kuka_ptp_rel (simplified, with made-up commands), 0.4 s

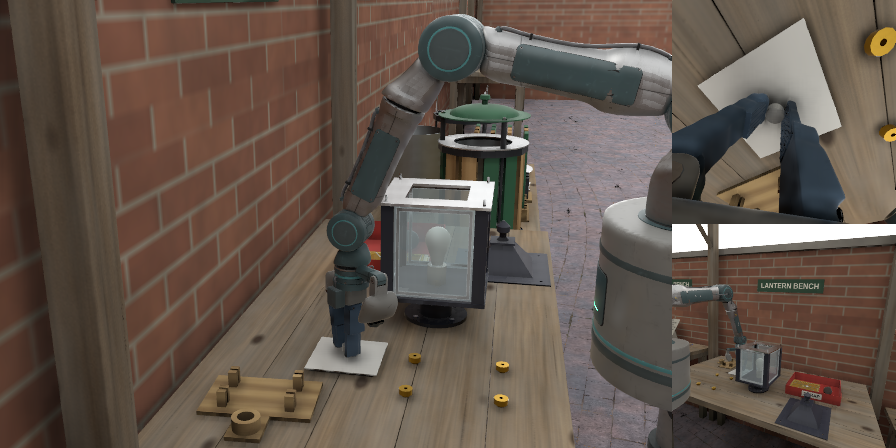R joints -2 71 86 1 23 -52, 614 22 28, 0 1 -100, -80 60 0, 21. Torso joints 327. Base. Camera 169 1272 684, 34 -90 -29, -94 -35 -1

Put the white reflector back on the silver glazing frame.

PTP_REL {A1 -0.04, A2 -4.45, A3 3.43, A4 -0.04, A5 0.99, A6 0.08}
GRIP(14.7)
